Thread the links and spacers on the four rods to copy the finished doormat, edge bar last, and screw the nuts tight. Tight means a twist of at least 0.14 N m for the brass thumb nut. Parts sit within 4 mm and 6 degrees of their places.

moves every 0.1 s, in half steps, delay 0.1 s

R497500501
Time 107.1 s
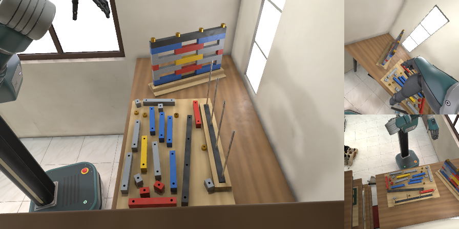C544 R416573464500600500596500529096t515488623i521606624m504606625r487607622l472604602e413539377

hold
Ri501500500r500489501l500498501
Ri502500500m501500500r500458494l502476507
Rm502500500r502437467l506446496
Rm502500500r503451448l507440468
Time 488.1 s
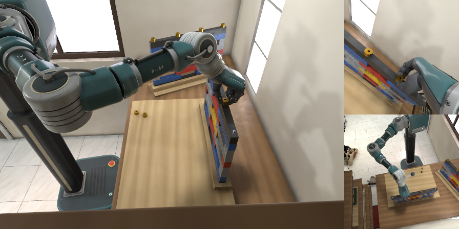C544 R533609383501600501599499515012t514534624i525561625m505560625r489543556l478542551e440564331

R497498501500518500500e508492507
R499498502498516499500
R497498501498510499500
R497498501
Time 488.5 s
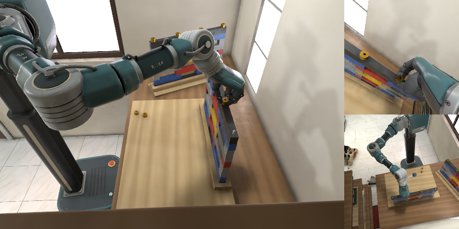C544 R534609383501600501600499504012t514534624i525561625m505560625r489543556l478542551e441563332

hold
hold
R497498501500512500500t513529487i496482493
R496498503501520503500
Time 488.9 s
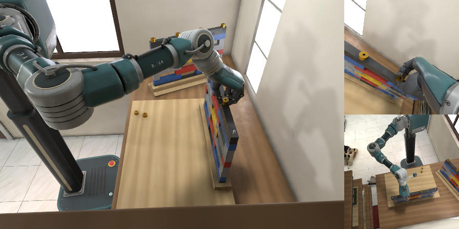C544 R533609383501600501600499502012t514534624i525561625m505560625r489543556l478542551e441563332

R496498503499522502500
R497498501500522500500
hold
hold
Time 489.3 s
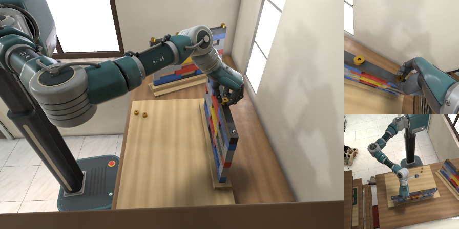C544 R533609383501600501599499489012t514533624i525561625m505560625r489543556l478542551e442563333

hold
R497498501500510500500
R497498501500516500500
R497498501500518500500
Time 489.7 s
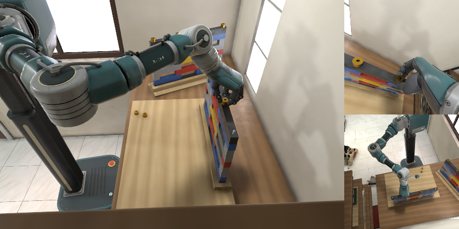C544 R533609383501600501599499484012t514533624i525561625m505560625r489543556l478542551e443563334

R497498501500518500500
hold
Rt514529486i496481492
hold
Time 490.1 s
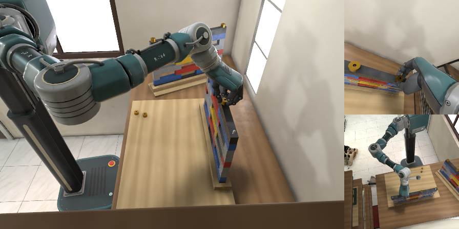C544 R533609383501600501597500477011t514534624i526561625m506559625r489543556l478542551e443563335

hold
Rt511522491i496485494m500491495
Rt504508498i498495498m500497498
Rt500499500i500501500m500501500
Rt500499500i500502500m500501500
Rt501499500i500502500m500502500
R496498503500502500500t501498500i499502500m500502500
